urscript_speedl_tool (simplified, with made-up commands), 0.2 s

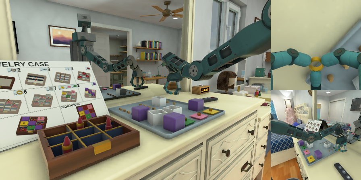R 252 191 991, 0 100 0, -71 0 -70, 20, tips 0 -18 135, 16 9 135, -16 9 135. Base. Camera 238, 0 15 99, 100 2 0

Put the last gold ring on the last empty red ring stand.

speedl(in_tool([-0.064, 0.210, -0.123, 0.01, 0.02, -0.49]), a=5)
rq_move(247)
set_thumb([0.000, 0.000, 0.000])
set_index([0.000, 0.000, 0.000])
set_middle([0.000, 0.000, 0.000])
set_base([0.000, 0.000, 0.00])
